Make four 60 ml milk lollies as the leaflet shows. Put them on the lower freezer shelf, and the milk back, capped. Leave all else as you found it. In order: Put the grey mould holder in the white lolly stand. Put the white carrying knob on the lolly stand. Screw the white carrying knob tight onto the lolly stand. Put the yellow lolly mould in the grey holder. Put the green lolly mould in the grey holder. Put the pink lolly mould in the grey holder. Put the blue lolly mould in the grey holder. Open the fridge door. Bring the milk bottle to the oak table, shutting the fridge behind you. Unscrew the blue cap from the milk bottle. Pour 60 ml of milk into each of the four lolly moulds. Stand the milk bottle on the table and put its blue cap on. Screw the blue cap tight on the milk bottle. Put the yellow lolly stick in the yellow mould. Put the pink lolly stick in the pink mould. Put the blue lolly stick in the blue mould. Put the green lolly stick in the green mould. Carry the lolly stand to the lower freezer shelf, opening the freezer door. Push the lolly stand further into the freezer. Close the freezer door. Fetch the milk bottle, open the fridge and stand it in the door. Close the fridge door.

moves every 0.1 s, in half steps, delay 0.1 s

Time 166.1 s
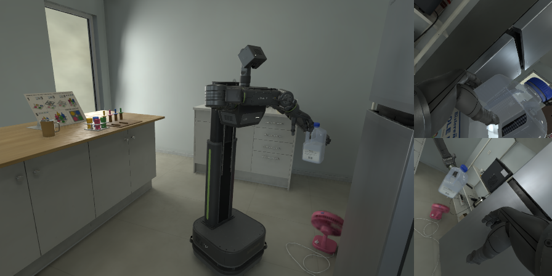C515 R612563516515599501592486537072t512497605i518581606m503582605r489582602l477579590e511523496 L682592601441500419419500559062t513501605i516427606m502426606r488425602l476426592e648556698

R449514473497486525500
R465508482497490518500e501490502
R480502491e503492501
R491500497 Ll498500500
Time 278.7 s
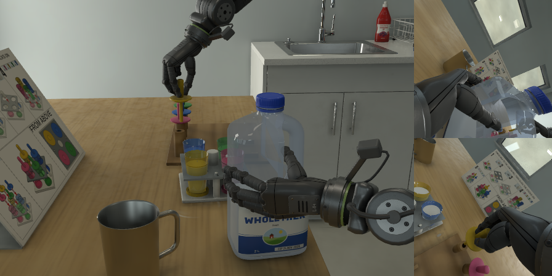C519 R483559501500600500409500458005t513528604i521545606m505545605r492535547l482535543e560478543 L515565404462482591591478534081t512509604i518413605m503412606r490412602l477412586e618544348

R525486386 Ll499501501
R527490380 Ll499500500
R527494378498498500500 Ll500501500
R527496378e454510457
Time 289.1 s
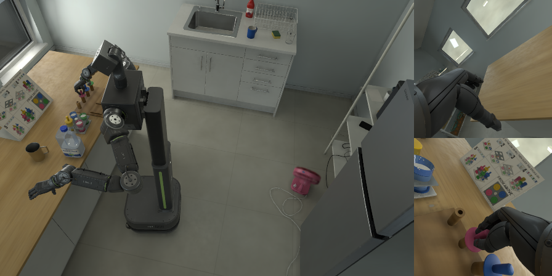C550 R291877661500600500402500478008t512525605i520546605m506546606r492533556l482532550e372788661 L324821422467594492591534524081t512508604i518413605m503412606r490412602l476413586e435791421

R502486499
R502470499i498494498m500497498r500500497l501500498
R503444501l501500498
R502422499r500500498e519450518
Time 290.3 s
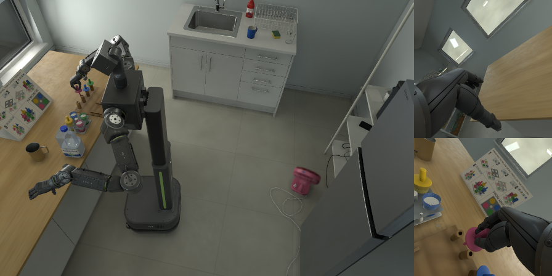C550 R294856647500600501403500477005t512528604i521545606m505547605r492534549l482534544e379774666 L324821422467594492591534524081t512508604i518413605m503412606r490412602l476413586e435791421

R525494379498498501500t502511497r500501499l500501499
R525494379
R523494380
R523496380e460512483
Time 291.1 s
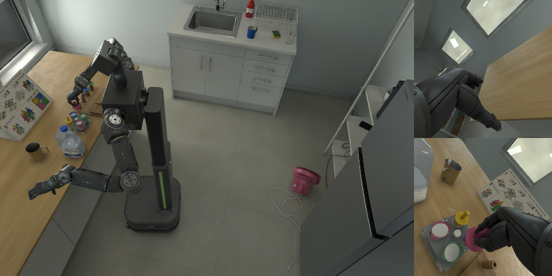C550 R302855602500600501403500476005t513528604i521545606m505547605r491535547l482535543e366778660 L324821422467594492591534524081t512508604i518413605m503412606r490412602l476413586e435791421

R518506428
R512508453
hold
hold
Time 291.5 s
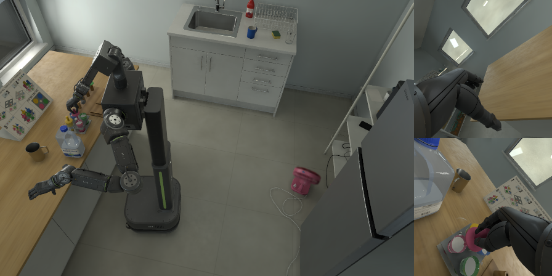C550 R305856590500600500403500475005t513528604i521545606m505547605r491535547l482535543e361781657 L324821422467594492591534524081t512508604i518413605m503412606r490412602l476413586e435791421

hold
hold
hold
hold
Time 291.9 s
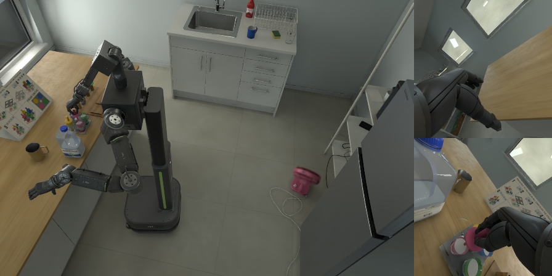C550 R305856589500600500403500475005t513528604i521545606m505547605r491535547l482535543e361781657 L324821422467594492591534524081t512508604i518413605m503412606r490412602l476413586e435791421

hold
R502500504
hold
hold
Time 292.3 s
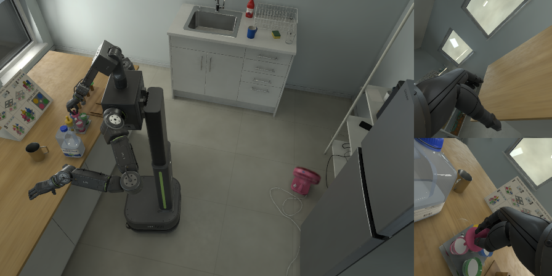C550 R305856590500600500403500475005t513528604i521545606m505547605r491535547l482535543e361781657 L324821422467594492591534524081t512508604i518413605m503412606r490412602l476413586e435791421

R503498501
hold
R503500501
R503506501498500501500
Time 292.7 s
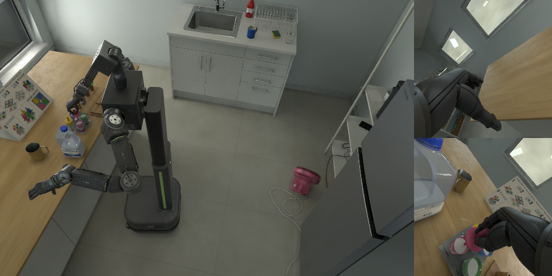C550 R305856590500600500403500475005t513528604i521545606m505547605r491535547l482535543e361781657 L324821422467594492591534524081t512508604i518413605m503412606r490412602l476413586e435791421

R504516500496500502500
R504532500495500502500
R505548502494500505500
R503558503
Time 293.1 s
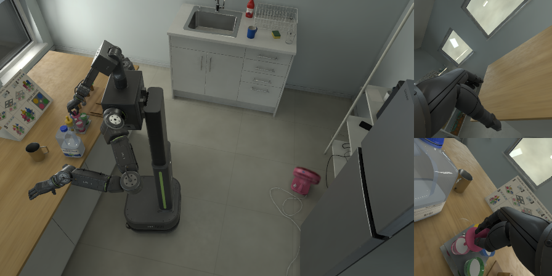C550 R305860590499600498403499475005t513528604i521545606m505547605r491535547l482535543e362784657 L324821422467594492591534524081t512508604i518413605m503412606r490412602l476413586e435791421

R503560503e495530489
R503552501498500501500e492524488
R503544501e492522488
R503534501i497493497r500501500e497518493
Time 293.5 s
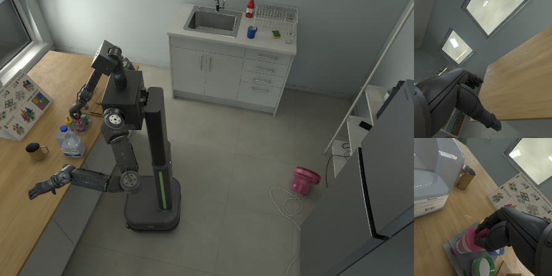C550 R306869590498600496403497475005t513528604i521545606m505547605r491535547l482535543e361788655 L324821422467594492591534524081t512508604i518413605m503412606r490412602l476413586e435791421

R503526501e497516493
R503522501e494512492
R503520501
R503520501
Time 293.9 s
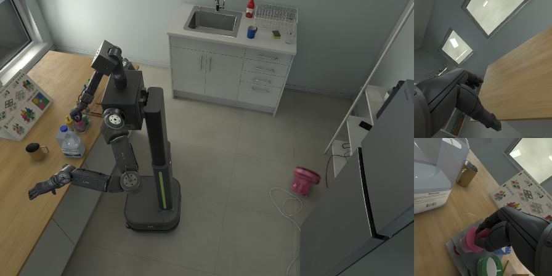C550 R305874590498600496403497475005t512528605i520545606m505546605r491536547l482535543e360791654 L325821422467594492591534524081t512508604i518413605m503412606r490412602l476413586e435791421

R502520504
R502516504
hold
hold
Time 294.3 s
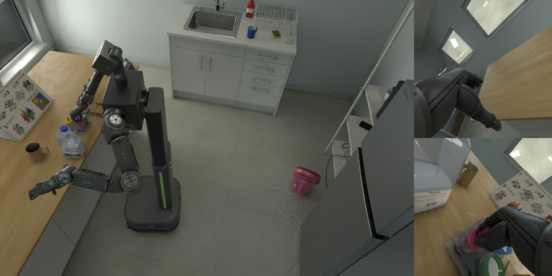C550 R306875589497600496403496475005t512528604i519544605m505546604r491536547l482535543e360791653 L325821421467594492591534524081t512508604i518413605m503412606r490412602l476413586e435791421

hold
hold
R502512504
R502508504t501508498i499495499m500497499
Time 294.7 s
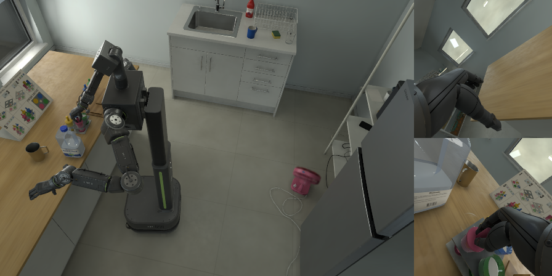C550 R306875589497600496403496475005t512528604i519544605m505546604r491536547l482535543e360791653 L325821421467594492591534524081t512508604i518413605m503412606r490412602l476413586e435791421

R503504501t500503499i500498499m500499499
R503500501t500499500i500500499m500501500
R503498501t500499500i500501499m500501500
R503496501t500498500i500502500m500502500
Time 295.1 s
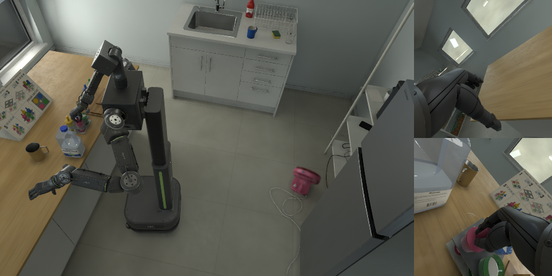C550 R306875589498600496403497475006t512527604i520545605m505547604r491536547l482535543e360791653 L325821422467594492591534524081t512508604i518413605m503412606r490412602l476413586e435791421

Rt500498500i500503500m500503500
Rt500495500i500507500m500507500r500499501l500499501
R503492501t500492500i499513500m500511501r500500503
R503482501t500494500i500511500r500499505l500499502
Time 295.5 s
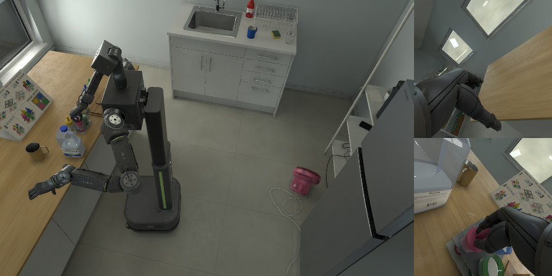C550 R306874589498600496403497475013t512524605i520549605m505551604r491536547l482535543e360791654 L324821422467594492591534524081t512508604i518413605m503412606r490412602l476413586e435791421

R503462501t500498500r500499503l501499505
R503442501r500498504l501499504
R501434506l500500502
R499438513500502500500r500499502l500500501
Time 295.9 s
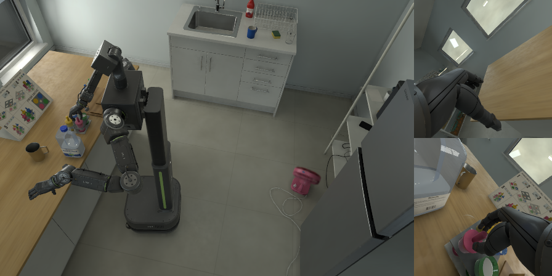C550 R306869589498600496403497475028t512519605i520560605m505560605r491534552l482534548e361788655 L324821422467594492591534524081t512508604i518413605m503412606r490412602l476413586e435791421

R497454538500504500500r500500502l500500501
R494470566500506500500
R491488594502508499500e547470532
R491498611502510499500l500500501e551474530
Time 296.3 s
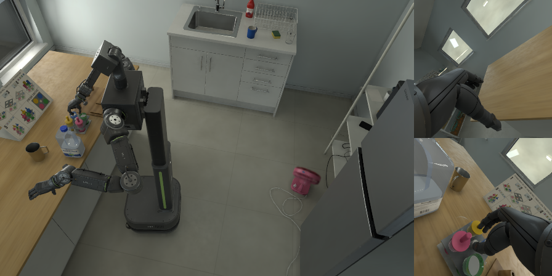C550 R305860595498600496403497477028t512519605i520560605m505560605r491533555l482534549e366783659 L324821422467594492591534524081t512508604i518413605m503412606r490412602l476413586e435791421

R489502623502512499500e552476527
R488504626502512499500t500499500e550482524
R488504626502512499500l501499500e544480520
R488502626502512499500
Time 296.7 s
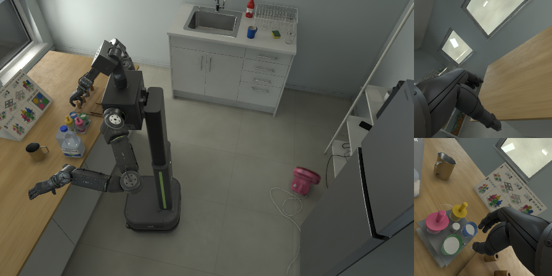C550 R303860615498600497401498483028t512519605i520560605m505560605r491534555l482534550e375779664 L325821422467594492591534524081t512508604i518413605m503412606r490412602l476413586e435791421

R489502628502512499500
R488504626502512499500i500501500m500501500
R488504626504512498500
R488502626504514498500
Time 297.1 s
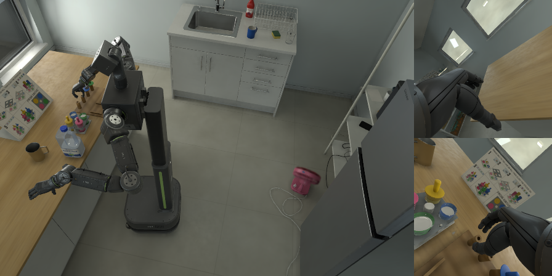C550 R300861638499600498401498490029t512518605i520560605m505560605r491534555l482533550e381776667 L324821422467594492591534524081t512508604i518413605m503412606r490412602l476413586e435791421

R488502626504514498500
R488502626502512499500
R488502621502512499500
R489502612503510501500
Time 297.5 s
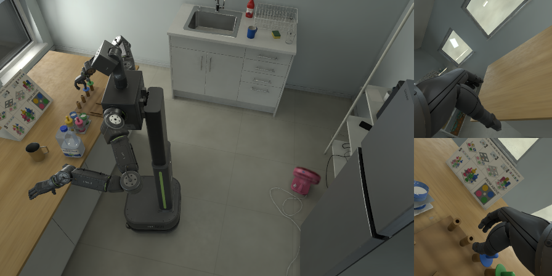C550 R297862663500600499400500499030t512518605i520561605m505561605r491534555l482533550e381776667 L324821422467594492591534524081t512508604i518413605m503412606r490412602l476413586e435791421

R493502587503508501500
R496502559
R498502529
R500500511502502499500
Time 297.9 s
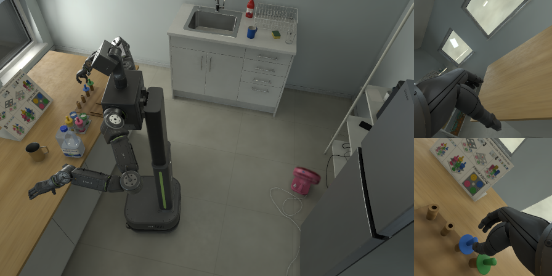C550 R295863677500600499400500503030t512518605i520561605m505561605r491534555l482533550e379778666 L324821422467594492591534524081t512508604i518413605m503412606r490412602l476413586e435791421

hold
hold
hold
R500506500
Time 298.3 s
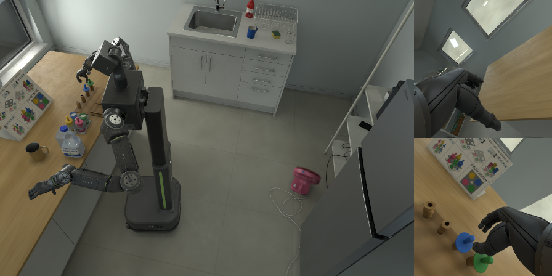C550 R295863678500600500400500504030t512518605i520561605m505561605r491534555l482533550e379778666 L324821422467594492591534524081t512508604i518413605m503412606r490412602l476413586e435791421

R500518500
R500532500
R500544500501500502500
R500550500
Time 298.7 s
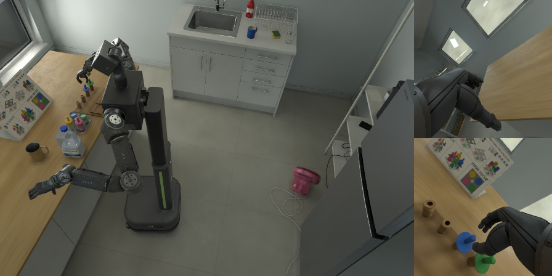C550 R295866678500600500400500504030t512518605i520561605m505561605r491534555l482533550e377780665 L324821422467594492591534524081t512508604i518413605m503412606r490412602l476413586e435791421

R500550500t501503500i500498500m500497500
R502544499t501506500i500496500m500495500
R502536499i500496500m500495500
R502524499t500505500i500495500m500495500
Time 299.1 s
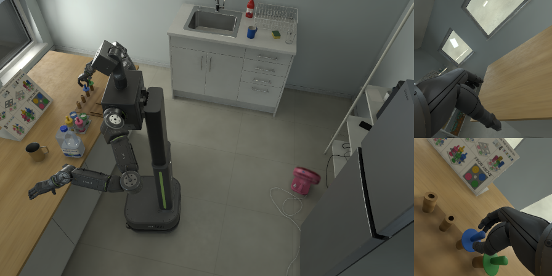C550 R295874678500600500400500504025t513521605i520559605m505558605r491534555l482533550e375785663 L324821422467594492591534524081t512508604i518413605m503412606r490412602l476413586e435791421

R503512501500500500500t500504500i500495500m500495500
Rt500504500i500495500m500495500
Rt500504500i500495500m500495500
R502498499t500505500i500495500m500495500
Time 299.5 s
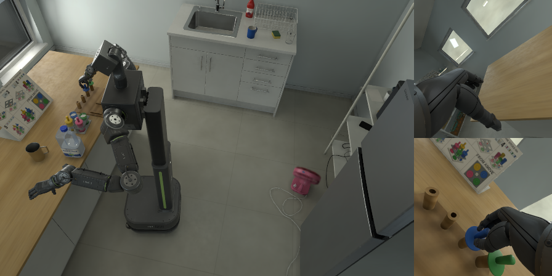C550 R295877678500600500400500504012t513527605i520552605m505551605r491534555l482533550e374788662 L324821422467594492591534524081t512508604i518413605m503412606r490412602l476413586e435791421

Rt500505500i500495500m500494500
Rt499500500i500499500m500496500
Rt500506498i499498499m500498498
Rt501511496i499496498m499497497r500500498l500500498
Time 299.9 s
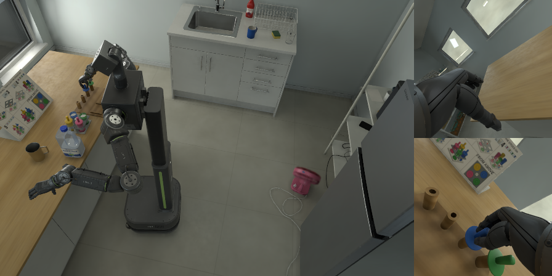C550 R295877678500600500400500504007t513528605i520549606m506547606r491534555l482533550e374788662 L324821422467594492591534524081t512508604i518413605m503412606r490412602l476413586e435791421

Rt501510497i499497499m500498498
Rt501508498i499496499r500500497l501500498
Rm500497499l501500498
R501498497i499495498r500500498
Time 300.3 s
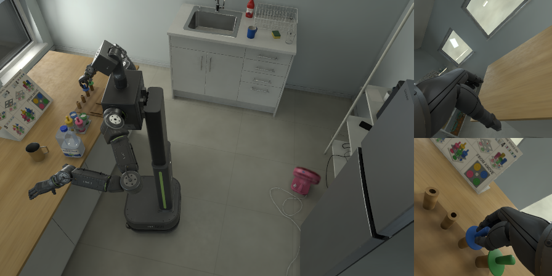C550 R295877678500600500400500504006t513530604i520550606m506548605r492533553l482533548e374788662 L324821422467594492591534524081t512508604i518413605m503412606r490412602l476413586e435791421

hold
Rt501508497m500496498r500500498l500500498
Rr500500498
Rr500500498
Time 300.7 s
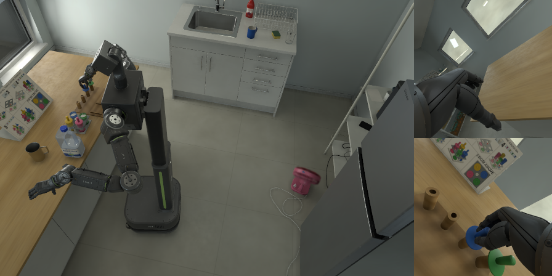C550 R294877678500600500400500504006t513530605i520550605m505548605r492533551l482533545e374788662 L324821422467594492591534524081t512508604i518413605m503412606r490412602l476413586e435791421

Rr500501498l500501499
R504490498t501509497l500501499
R504476498
R502450499r500501499l500501499
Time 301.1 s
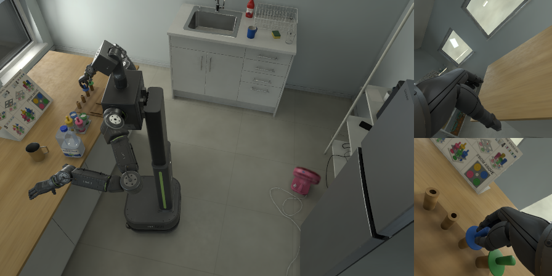C550 R295877678500600500400500504006t513530604i520549605m506548605r492534549l482534544e374787662 L324821422467594492591534524081t512508604i518413605m503412606r490412602l476413586e435791421

R503424501i499495498
R503410497r500501499
R504414489t501510497i499494498m499496498l500501499e530450517
R501430467r500501499
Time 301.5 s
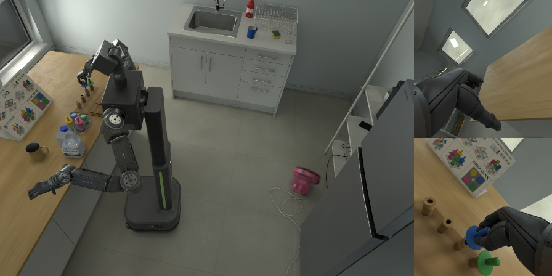C550 R295864677499600501400499504006t513530604i520549605m506548605r492535548l482535543e379778666 L324821422467594492591534524081t512508604i518413605m503412606r490412602l476413586e435791421

R498452437
R494472408500498500500 L502500499
R493484387
R492490374498498501500
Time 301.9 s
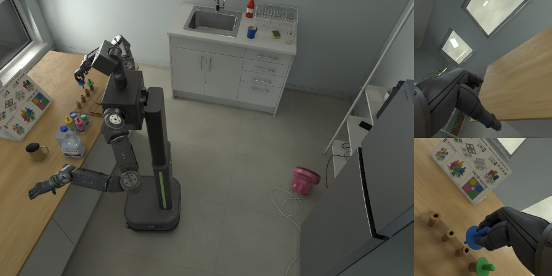C550 R294857668500600501400500503005t513530604i520550605m505547605r492536547l482535542e381774667 L325821422467594492591534524081t512508604i518413605m503412606r490412602l476413586e435791421

R492492370
R494494369
R494494369
R494496369500498500500
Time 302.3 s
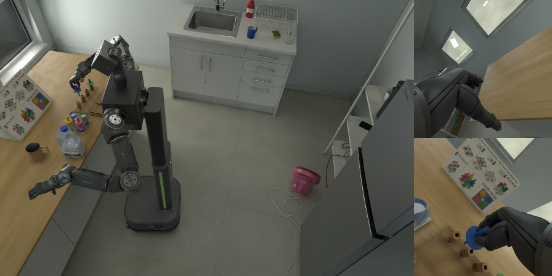C550 R293855646500600500400500502005t513530604i520550605m505547605r492536547l482535542e378774666 L325821422467594492591534524081t512508604i518413605m503412606r490412602l476413586e435791421

R492494370
R492496374
R494500382498498501500
R494502404
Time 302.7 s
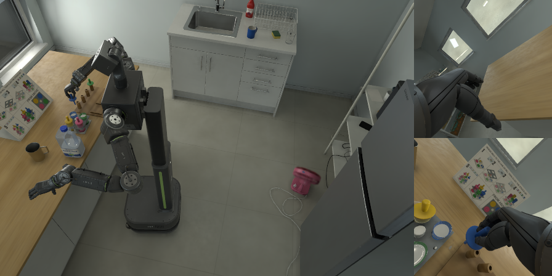C550 R291855623500600501400500502005t513530604i520550605m505547605r492536547l482535542e369776662 L325821422467594492591534524081t512508604i518413605m503412606r490412602l476413586e435791421

R499506433
R502506464
R502504484
hold
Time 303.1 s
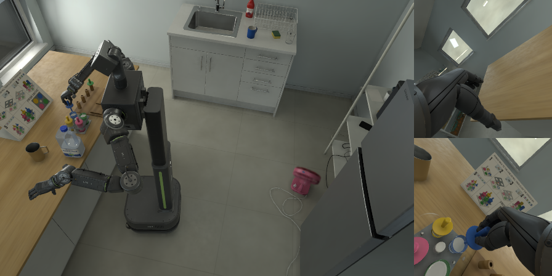C550 R290856609499600500400499501005t513530604i520550605m505547605r492536547l482535542e362779658 L324821422467594492591534524081t512508604i518413605m503412606r490412602l476413586e435791421

hold
hold
R503506503498500501500
R503518503496500502500
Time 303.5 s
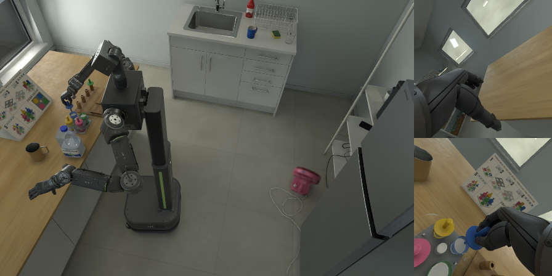C550 R290856609499600500400499501005t513530604i520550605m505547605r492536547l482535542e362779658 L325821422467594492591534524081t512508604i518413605m503412606r490412602l476413586e435791421

R504534505495500502500
R505548506494500505500e498522495
R504558505e494524492
R503560503t500509497
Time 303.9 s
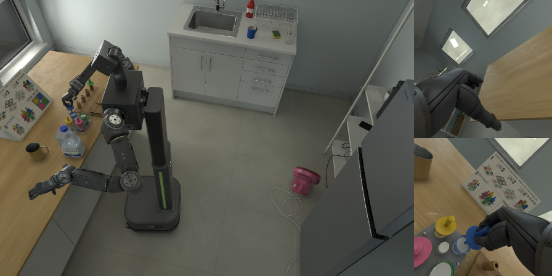C550 R290862609498600497400498501005t513530604i520550605m505547605r492536547l482535542e362783657 L325821422467594492591534524081t512508604i518413605m503412606r490412602l476413586e435791421

R503556501498500501500
R503546501
R503534501
R503526501
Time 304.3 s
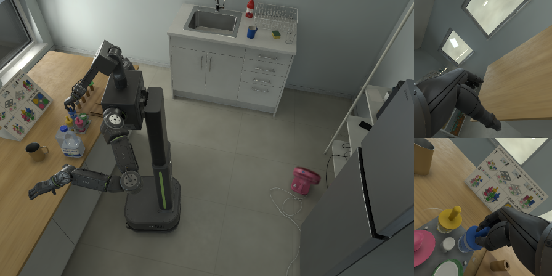C550 R290871609497600496400497501005t512530604i520549605m505547605r492536547l482535542e361786655 L324821422467594492591534524081t512508604i518413605m503412606r490412602l476413586e435791421

R503522501
R503518501
R503518501
R503518501
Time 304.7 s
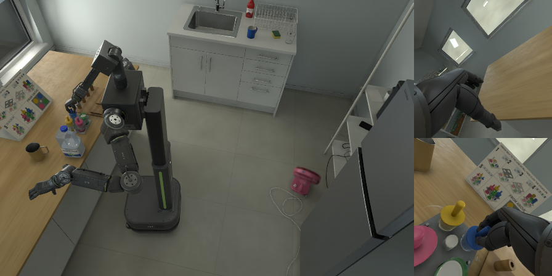C550 R290874609497600496400497501005t512531604i520549605m505547604r492536547l482535542e360789654 L325821422467594492591534524081t512508604i518413605m503412606r490412602l476413586e435791421

Rt501509497i499494498m501497500
hold
hold
Rt501509497i499495498m500496498
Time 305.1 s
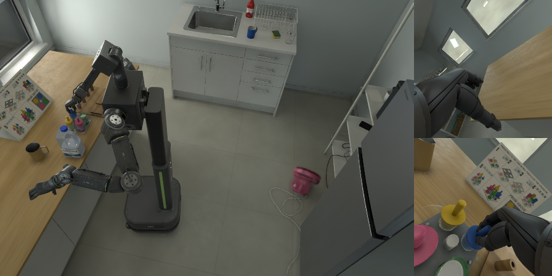C550 R291875609496600496400496501005t512531604i520549605m505547605r492536547l482535542e360789654 L325821422467594492591534524081t512508604i518413605m503412606r490412602l476413586e435791421

hold
R503510501
R503506501t501506498i499496499m500497499
R503502501t500501500i500499500m500499500
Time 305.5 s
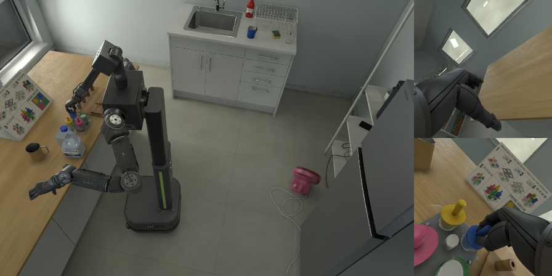C550 R291875609497600496400497501005t513531604i520549605m505547605r492536547l482535542e360789654 L325821422467594492591534524081t512508604i518413605m503412606r490412602l476413586e435791421

R503498501t500499500i500501500m500501500
R503496501t500498500i500501500m500502500
Rt500498500i500502500m500502500
Rt500498500i500503500m500503500
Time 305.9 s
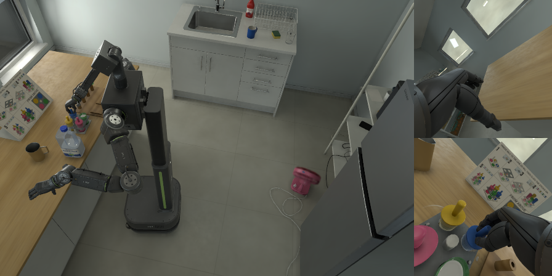C550 R290875609497600496400497501008t513529604i521551605m505549605r492536547l482535542e360789654 L324821422468594492591533524081t512508604i518413605m503412606r490412602l476413586e435791421

R503494501t500493500i500507500m500509500r500500501l500500501
R503486501t500492500i500507500m500510500r500497503l501498503
R503470501r500499505l500499503
R502448499t500496500r500499503l500498505e506466513
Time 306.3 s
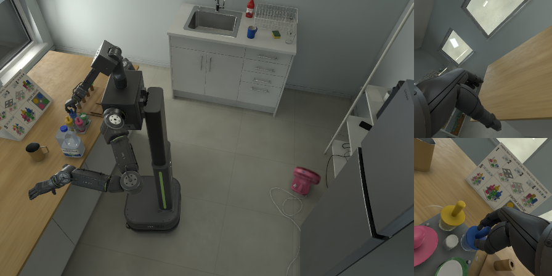C550 R291874609497600496400497501021t512523604i521557605m505557605r492535548l482535544e361788655 L325821422467594492591534524081t512508604i518413605m503412606r490412602l476413586e435791421

R502432504i499501500r500500502l500500503
R504434514500504500500r500500502l500500502
R506446532500508500500l500500501
R507468565500518500500r500500502l500500501
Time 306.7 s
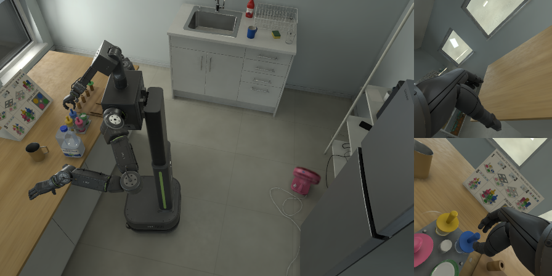C550 R291864610497600496400497502027t512520604i520559605m505560605r492534552l482534548e362783657 L324821422467594492591534524081t512508604i518413605m503412606r490412602l476413586e435791421

R509484594501526497500t500499501m500500501l501499502
R513496617501530497500r500500502
R515500627501534497500
R516504633502536499500e542486521
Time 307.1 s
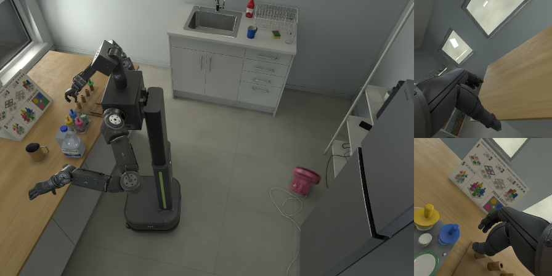C550 R292860624497600497401498515028t512519605i520559605m505560605r492534554l482533550e370780662 L325821422467594492591534524081t512508604i518413605m503412606r490412602l476413586e435791421

R516504633502536499500i500501500
R516504633502536499500
R515504631501536497500
R515504631503536497500
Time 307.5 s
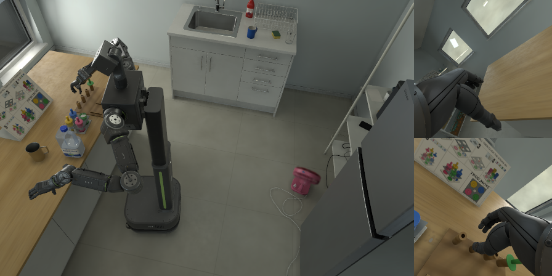C550 R294861648498600497407499536029t512519605i520560605m505560606r492534555l482533550e377778665 L325821422467594492591534524081t512508604i518413605m503412606r490412602l476413586e435791421

R516502633503536497500m500501500
R515504631504536498500
R515504631504536498500
R514504625504534498500
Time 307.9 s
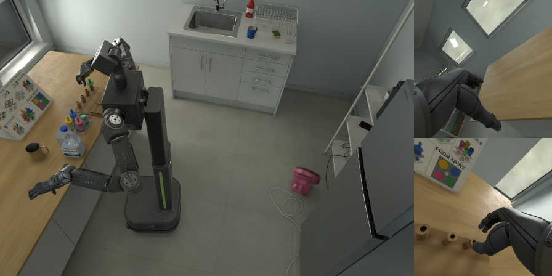C550 R296862671499600499417500556029t512519605i520560605m505561606r492534555l482533550e380778666 L325821422467594492591534524081t512508604i518413605m503412606r490412602l476413586e435791421

R513502612502532499500e482502495
R510502585502524499500
R507500556502516499500
R504500529
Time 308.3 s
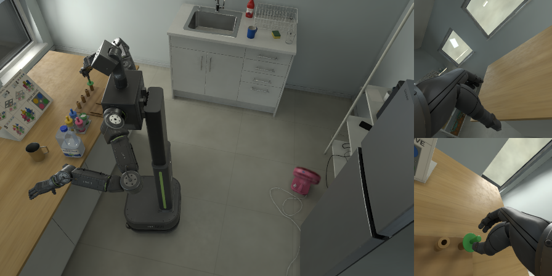C550 R298863691500600499429501570029t512519605i520560605m505561606r492534555l482533550e378779666 L324821422467594492591534524081t512508604i518413605m503412606r490412602l476413586e435791421

hold
hold
R502498499
hold
